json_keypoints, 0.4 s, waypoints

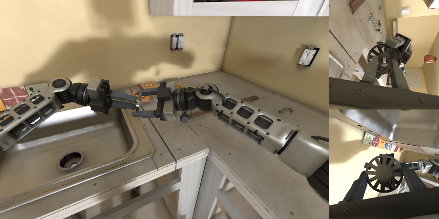R 473 242 1079, -12 97 -22, -87 -21 -45, 68. L 466 262 1081, 32 -93 -19, -22 -27 94, 26. Camera 124 30 1319, 79 28 -55, 34 -94 0
{"right": {"points": [487.0, 126.2, 1105.2, 510.8, 251.6, 1098.5, 434.7, 233.2, 1059.0]}, "left": {"points": [427.8, 373.2, 1104.5, 461.0, 255.7, 1102.8, 471.3, 268.1, 1059.9]}}

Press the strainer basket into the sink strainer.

{"right": {"points": [486.9, 126.2, 1105.3, 505.4, 250.3, 1095.8, 440.0, 234.5, 1061.8]}, "left": {"points": [428.9, 369.7, 1104.2, 465.1, 255.7, 1090.4, 469.6, 261.1, 1071.7]}}
